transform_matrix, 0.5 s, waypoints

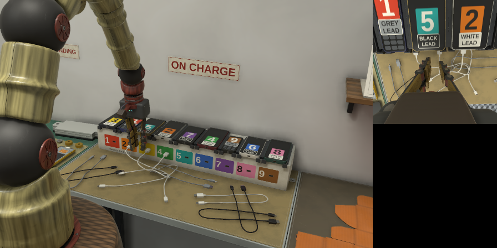R 650 7 88, 12 -2 -99, -14 -99 0, 23. Base. Camera -448 -409 682, 89 20 -40, 23 -97 3
matrix: 0.983 -0.138 0.120 0.650 -0.137 -0.990 -0.019 0.007 0.122 0.002 -0.993 0.088; gripper: 0.023
base: 0.000 0.000 0.000

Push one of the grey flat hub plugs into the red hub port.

matrix: 0.983 -0.138 0.120 0.652 -0.137 -0.990 -0.019 0.151 0.121 0.002 -0.993 0.069; gripper: 0.028
